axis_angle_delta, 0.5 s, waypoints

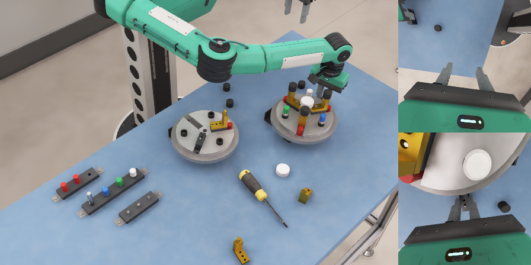R 618 155 29, 0 0 -100, -98 -21 0, 18. L 394 239 198, 0 0 -100, -100 0 0, 56. Base. Camera 1193 -872 1116, -50 43 -75, 66 75 0

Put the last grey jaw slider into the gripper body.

right position: -0.9 -1.5 12.7; rotation: 0.01 -0.04 1.00 3.3; gripper: 0.0
left position: 0.0 0.0 0.0; rotation: 0.99 0.11 0.05 0.1
base: 0.0 0.0 0.0
